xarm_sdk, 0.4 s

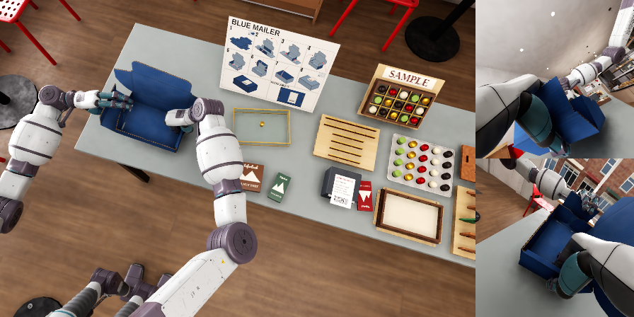R 752 -81 831, -1 7 -100, -2 100 7, 4, tips 22 35 152, 30 60 154, 6 60 154. L 735 130 917, 20 -82 -54, -13 52 -84, 108, tips 22 7 153, 30 -121 155, 6 -121 155. Base. Camera 377 -411 1936, 29 6 -96, 29 -96 2
right.set_servo_cartesian([751.6, -80.7, 831.1, 176.1, -0.3, -179.1])
right.set_gripper_position(28)
right.move_thumb(22.3, 35.5, 152.5)
right.move_index(30.3, 59.7, 154.0)
right.move_middle(6.0, 60.0, 154.0)
left.set_servo_cartesian([735.3, 130.4, 917.3, -122.6, -0.1, -166.3])
left.set_gripper_position(769)
left.move_thumb(22.0, 7.2, 152.6)
left.move_index(29.5, -121.1, 154.7)
left.move_middle(6.0, -120.7, 154.7)
base.move(0.0, 0.0, 0.0)

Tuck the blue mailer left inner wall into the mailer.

right.set_servo_cartesian([751.6, -79.0, 829.2, 176.1, -0.2, -179.2])
right.set_gripper_position(0)
right.move_thumb(28.0, 62.4, 143.7)
right.move_index(29.5, 50.5, 150.7)
right.move_middle(6.6, 51.2, 149.2)
left.set_servo_cartesian([734.8, 134.8, 915.3, -123.6, -0.2, -166.4])
left.set_gripper_position(730)
left.move_thumb(22.0, 1.9, 153.6)
left.move_index(29.5, -120.1, 154.7)
left.move_middle(6.0, -120.4, 154.7)
base.move(-0.1, 0.1, 0.0)
